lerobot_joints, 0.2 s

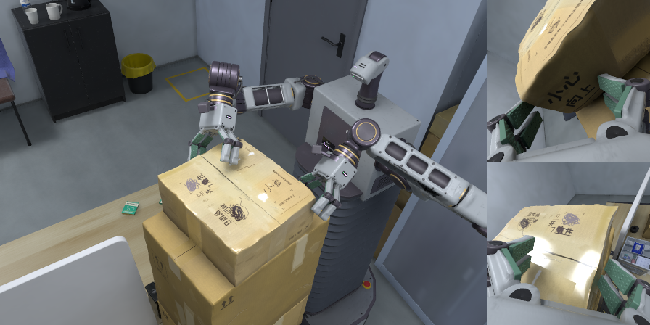R joints 96 9 -45 72 -110 84 49, 675 86 726, 51 60 -62, 32 -80 -51, 112. L joints 151 69 -109 129 -102 85 35, 518 284 667, 82 14 -55, -14 -89 -44, 106. Torso joints 409. Camera 1049 777 1468, -41 -60 -68, -84 54 3
{"right_j1.pos": 95.8, "right_j2.pos": 8.7, "right_j3.pos": -44.8, "right_j4.pos": 72.0, "right_j5.pos": -109.8, "right_j6.pos": 84.3, "right_j7.pos": 48.6, "right_grip.pos": 100, "left_j1.pos": 150.5, "left_j2.pos": 68.8, "left_j3.pos": -108.7, "left_j4.pos": 128.6, "left_j5.pos": -102.3, "left_j6.pos": 84.8, "left_j7.pos": 35.1, "left_grip.pos": 95, "t1.pos": 409.5}

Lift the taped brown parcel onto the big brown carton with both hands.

{"right_j1.pos": 95.2, "right_j2.pos": 9.0, "right_j3.pos": -43.6, "right_j4.pos": 71.9, "right_j5.pos": -108.2, "right_j6.pos": 83.3, "right_j7.pos": 50.1, "right_grip.pos": 100, "left_j1.pos": 150.5, "left_j2.pos": 69.2, "left_j3.pos": -108.9, "left_j4.pos": 129.1, "left_j5.pos": -102.4, "left_j6.pos": 85.2, "left_j7.pos": 31.8, "left_grip.pos": 100, "t1.pos": 409.3}
